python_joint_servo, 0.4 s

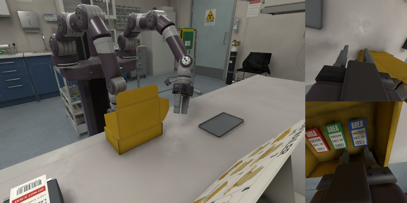R joints -13 58 15 90 1 18 13, 459 -93 24, -2 0 -100, 0 -100 0, 47. L joints 4 49 29 63 43 34 -33, 596 143 107, 23 -36 -90, 6 -92 38, 47. Torso joints 710. Base. Camera 1037 -339 428, -74 55 -39, 60 80 -3
right.servo_j([-0.235, 1.004, 0.264, 1.568, 0.012, 0.318, 0.221])
right.gripper.move(0.047)
left.servo_j([0.070, 0.863, 0.502, 1.092, 0.747, 0.587, -0.579])
left.gripper.move(0.047)
torso.move(0.710)
base.move(0.000, 0.000, 0.000)

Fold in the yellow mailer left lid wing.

right.servo_j([-0.235, 1.059, 0.271, 1.526, 0.013, 0.295, 0.219])
left.servo_j([0.013, 0.869, 0.490, 1.106, 0.717, 0.588, -0.499])
